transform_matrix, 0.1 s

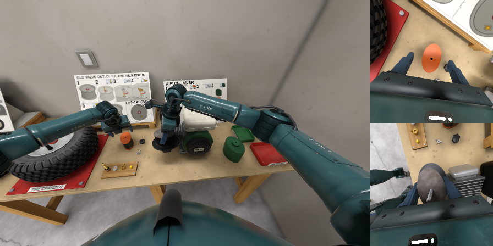R 485 55 187, -2 33 -94, 100 2 -1, 58. L 604 289 109, 35 13 -93, 33 -94 0, 85. Base. Head -5 42. Camera 113 -8 592, 74 -7 -67, -9 -100 0
right matrix: -0.019 1.000 -0.015 0.485 0.945 0.022 0.327 0.055 0.327 -0.008 -0.945 0.187; gripper: 0.058
left matrix: 0.876 0.334 0.346 0.604 0.310 -0.942 0.126 0.289 0.369 -0.003 -0.930 0.109; gripper: 0.085
base: 0.000 0.000 0.000
head: -0.090 0.732

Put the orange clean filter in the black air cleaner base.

right matrix: -0.018 1.000 -0.015 0.485 0.945 0.022 0.327 0.055 0.327 -0.008 -0.945 0.202; gripper: 0.050
left matrix: 0.879 0.326 0.348 0.607 0.302 -0.945 0.123 0.289 0.369 -0.003 -0.930 0.098
